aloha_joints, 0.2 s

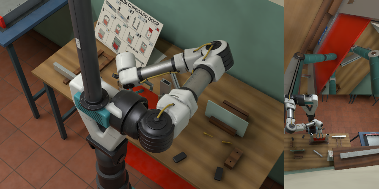R joints 92 2 -119 127 58 -80 134, 374 128 172, 33 -1 -95, 95 -1 33, 28, tips 0 7 192, 22 16 200, -21 16 200. Torso joints 420. Base. Camera -484 -554 1569, 48 38 -79, 62 -79 0
[1.601, 0.029, -2.071, 2.221, 1.013, -1.397, 2.332, 0.16, 0.000, 0.007, 0.192, 0.022, 0.016, 0.200, -0.021, 0.016, 0.200, 0.420, 0.000, 0.000, 0.000]

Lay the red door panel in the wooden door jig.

[1.594, 0.026, -2.075, 2.214, 1.007, -1.395, 2.332, 0.21, 0.000, 0.036, 0.175, 0.018, -0.010, 0.194, -0.016, -0.011, 0.194, 0.420, 0.000, 0.000, 0.000]
